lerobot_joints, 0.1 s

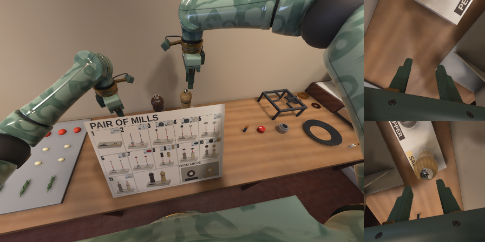R joints 116 17 -116 70 145 -95 169, 556 -115 248, 1 0 -100, 100 -6 1, 41. L joints 68 28 -56 89 118 -139 -146, 513 176 151, 0 -1 -100, -93 -37 0, 41. Torso joints 393. Base. Head -9 51. Camera 123 -12 545, 62 -10 -77, -16 -99 0
{"right_j1.pos": 116.1, "right_j2.pos": 16.5, "right_j3.pos": -115.8, "right_j4.pos": 70.1, "right_j5.pos": 144.9, "right_j6.pos": -95.4, "right_j7.pos": 168.8, "right_grip.pos": 38, "left_j1.pos": 67.8, "left_j2.pos": 28.4, "left_j3.pos": -55.7, "left_j4.pos": 88.9, "left_j5.pos": 118.3, "left_j6.pos": -138.9, "left_j7.pos": -145.7, "left_grip.pos": 38, "t1.pos": 393.4, "forward.pos": 0.0, "left.pos": 0.0, "turn_left.pos": 0.0, "pan.pos": -9.4, "tilt.pos": 50.7}

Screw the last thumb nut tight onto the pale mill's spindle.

{"right_j1.pos": 120.1, "right_j2.pos": 24.0, "right_j3.pos": -116.6, "right_j4.pos": 81.1, "right_j5.pos": 144.1, "right_j6.pos": -94.7, "right_j7.pos": 171.1, "right_grip.pos": 38, "left_j1.pos": 67.9, "left_j2.pos": 28.4, "left_j3.pos": -55.8, "left_j4.pos": 89.0, "left_j5.pos": 118.4, "left_j6.pos": -138.9, "left_j7.pos": -145.6, "left_grip.pos": 38, "t1.pos": 393.4, "forward.pos": 0.0, "left.pos": 0.0, "turn_left.pos": 0.0, "pan.pos": -9.3, "tilt.pos": 50.7}
